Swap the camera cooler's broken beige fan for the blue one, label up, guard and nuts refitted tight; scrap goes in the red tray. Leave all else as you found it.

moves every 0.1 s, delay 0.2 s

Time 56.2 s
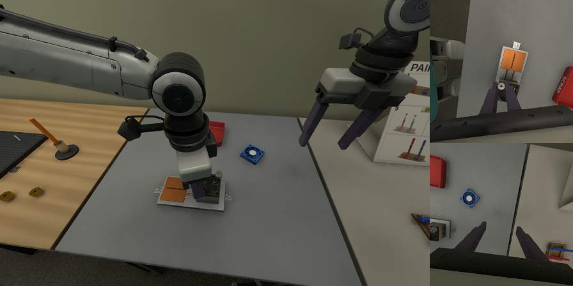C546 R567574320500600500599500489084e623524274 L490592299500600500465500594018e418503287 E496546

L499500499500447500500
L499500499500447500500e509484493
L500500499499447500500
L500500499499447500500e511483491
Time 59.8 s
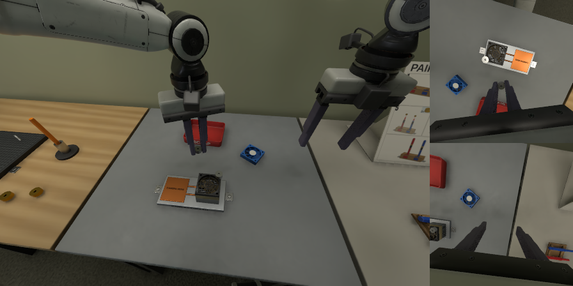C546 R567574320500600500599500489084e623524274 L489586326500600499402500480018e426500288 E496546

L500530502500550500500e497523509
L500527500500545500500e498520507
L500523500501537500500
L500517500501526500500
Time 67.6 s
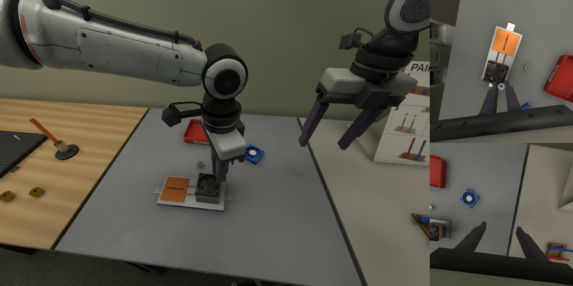C546 R567574320500600500599500489084e623524274 L503592309500600500466500594019e432506292 E496546

L500500500500448500500
L500500500500447500500e507486492
L500500500500447500500
L500500500500447500500e509485491
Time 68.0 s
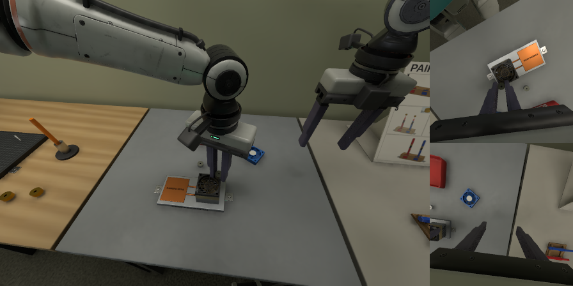C546 R567575320500600500599500489084e623524274 L503593309500600500409500542019e435500289 E496546

L500500500500447500500
L500500500500447500500e511485490
L500500500500447500500
L500500500500447500500
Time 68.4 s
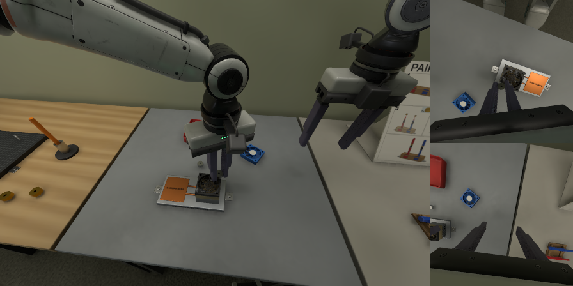C546 R567574320500600500599500489084e623523274 L503592309500600500411500455019e438494286 E496546

L500500500500447500500e507492494
L500500500500448500500
L500500500500448500500
L500500500500449500500e521483482
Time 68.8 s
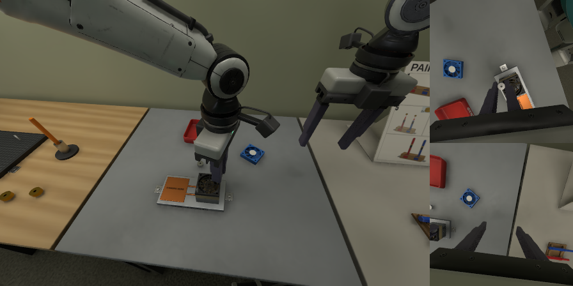C546 R567574320500600500599500489084e623524274 L503592309500600500470500405019e443489282 E496546

L500500500500456500500e536476471
L500500500500466500510e543478467
L500500501500481500509
hold
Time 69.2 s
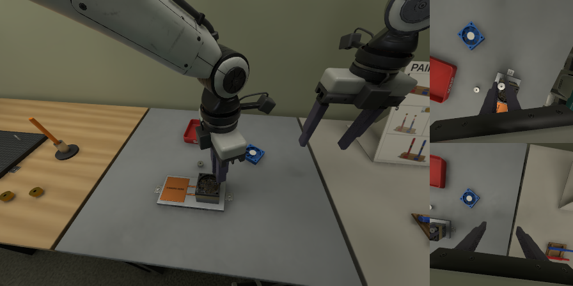C546 R567574320500600500599500489084e623524274 L503592309500600500542499409019e452482274 E496546

L500500501501499501500
hold
hold
hold
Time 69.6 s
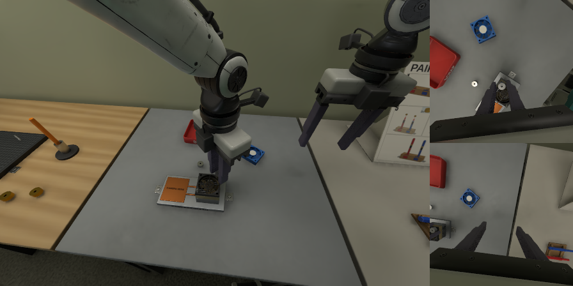C546 R567575320500600500599500489084e623524274 L503592309500600500557500418028e459479269 E496546

hold
L500500499499514500500e488504508
L500500499499529500500e473511520
L500500500500540500500e466516526
L500500501500548500500
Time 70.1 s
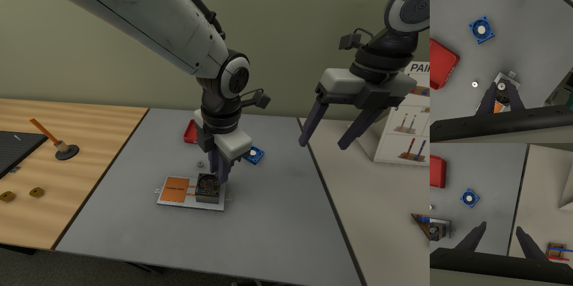C546 R567574320500600500599500489084e623524274 L503592309500600500550500414028e457480270 E496546

L500500500500552500500
L500500500500552500500e477520518
L500500500500552500500
L500500501500552500500
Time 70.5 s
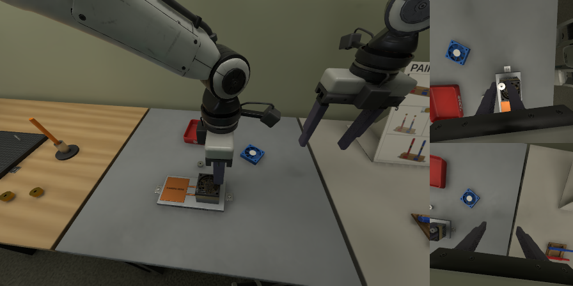C546 R567574320500600500599500489084e623524274 L503592309500600500494500400028e445487280 E496546

L500500500500552500500e488515510
L500500499500553500500
L500500500500553500500e492514508
L500501500500553500500
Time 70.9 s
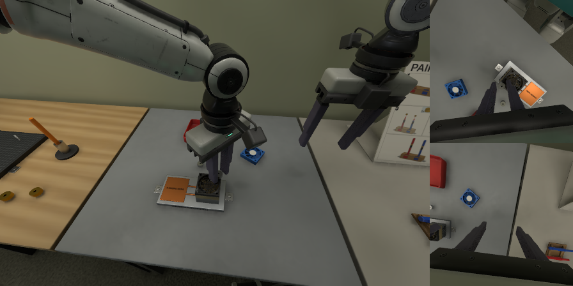C546 R567574320500600500599500489084e623524274 L503592309500600500425500434028e438495286 E496546

L500500500500553501500
L500500499500552501500e495513507
L500500500500552500500
L500500500500553500500e495511505
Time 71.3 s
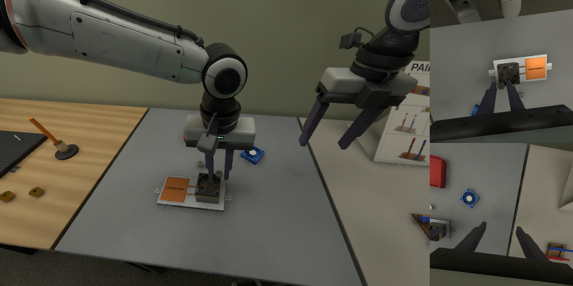C546 R567574320500600500599500489084e623523274 L503592309500600500402500518028e434501290 E496546

L500501500500553500500
L500500500500553500500e497511504
L500500500500553500500
L500500500500553500500
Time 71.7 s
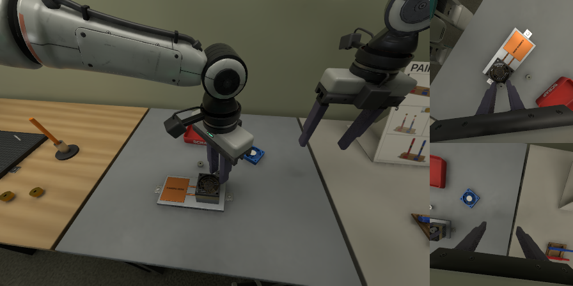C546 R567574320500600500599500489084e623524274 L503592309500600500444500583028e432507292 E496546

L500500500500552500500e498508503
L500500500501552500500
L500500500501553500500
L500501500500553500500e499510503
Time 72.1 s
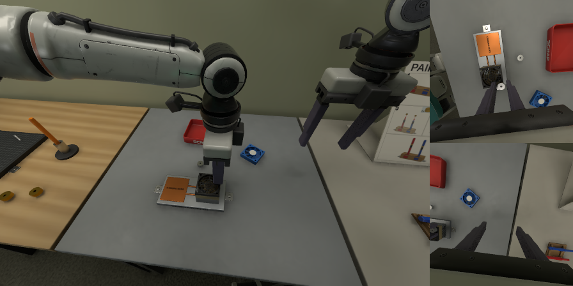C546 R567574320500600500599500489084e623523274 L503592309500600499510500599028e430512294 E496546

L500501500500553501500
L500500500500553500500
L500500500500553500500e498508502
L500500500500553500500
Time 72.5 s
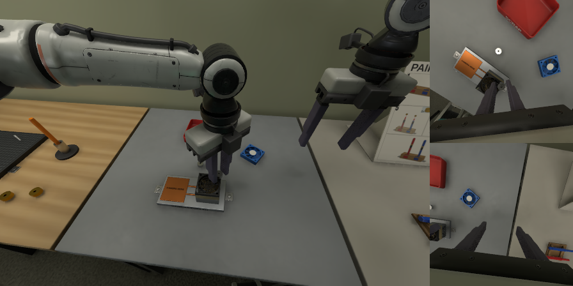C546 R567574320500600500599500489084e623524274 L503592309500600500578500563028e430516295 E496546

L500500499500553500500
L500500500500552500500e499506501
L500500500500552500500
L500500500500552500500
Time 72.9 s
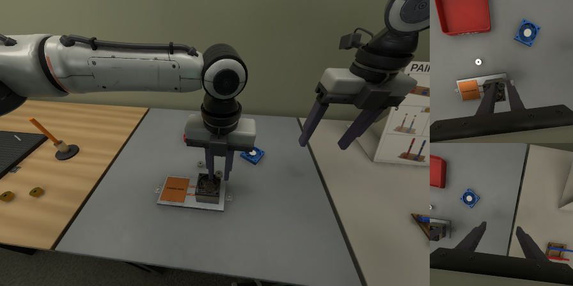C546 R567574320500600500599500489084e623524274 L503592309500600500598500478028e429520296 E496546

L500500500500544500500e499504501
L500500500500534500500
L500500500500519500500
hold
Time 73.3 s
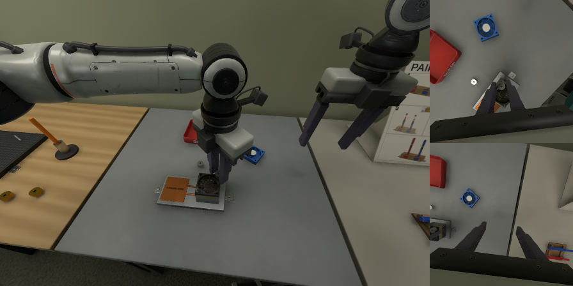C546 R567574320500600500599500489084e623523274 L503592309500600500563500422028e429522297 E496546

L500500501500501500500
L500500500500500500472
hold
hold
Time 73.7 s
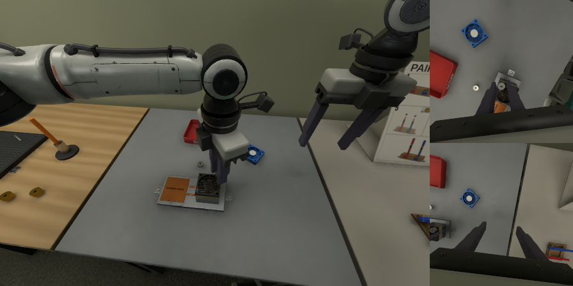C546 R567575320500600500599500489084e623524274 L503592309500600500542500409028e429523297 E496546

hold
hold
hold
L500500500500487500500
L500500500500472500500
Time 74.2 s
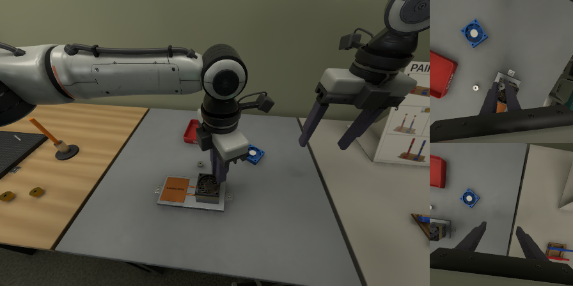C546 R567575320500600500599500489084e623524274 L503592309500600500542500409018e429523297 E496546

L500500501500460500500e499492498
L500500501500452500500
L500500501500448500500
L500500501500447500500e500492498
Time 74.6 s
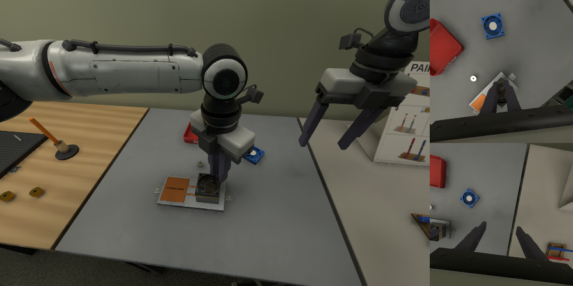C546 R567574320500600500599500489084e623523274 L503592309500600500578500438018e429522297 E496546

L500500501500447500500
L500500501501447500500
L500500501501447500500e501491498
L500500501500447500500
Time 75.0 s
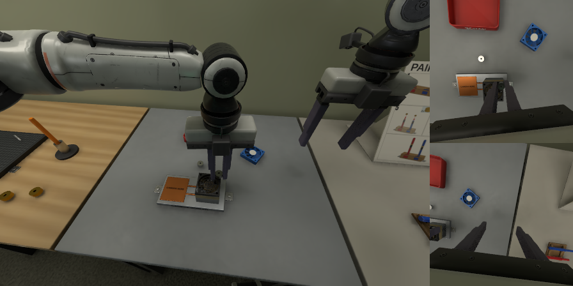C546 R567574320500600500599500489084e623523274 L503592309500600500599500512018e429518296 E496546

L500500501500447500500e502489497
L500500501500447500500
L500500501500447500500
L499500501500447500500e503489497
